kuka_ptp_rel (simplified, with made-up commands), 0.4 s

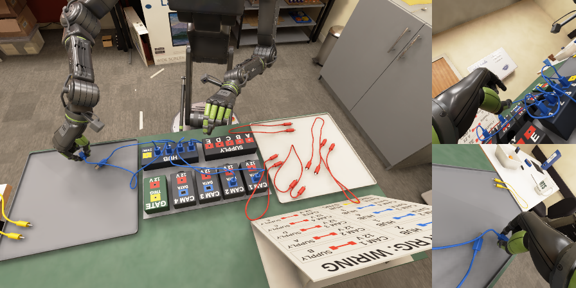R joints 55 36 -63 65 27 -71 77, 620 -356 39, -1 1 -100, 70 -71 -1, 0, tips 15 36 125, 16 59 126, 7 45 63, -10 43 56, -22 42 51. L joints 8 9 -26 103 -24 -19 30, 563 45 148, 78 -20 -60, -55 23 -80, 12, tips 15 -27 124, 15 -66 125, 6 -43 74, -10 -41 66, -21 -39 59. Torso joints 432. Base. Camera 937 68 625, -57 1 -82, -6 100 5

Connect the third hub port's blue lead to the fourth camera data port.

R: PTP_REL {A1 -1.22, A2 4.54, A3 -0.07, A4 2.99, A5 5.12, A6 10.29, A7 -14.39}
R: GRIP(0.0)
R: SET_thumb({thumb_x 1.1, thumb_y 0.8, thumb_z -0.9})
R: SET_index({index_x 0.0, index_y 1.3, index_z 0.9})
L: GRIP(12.5)
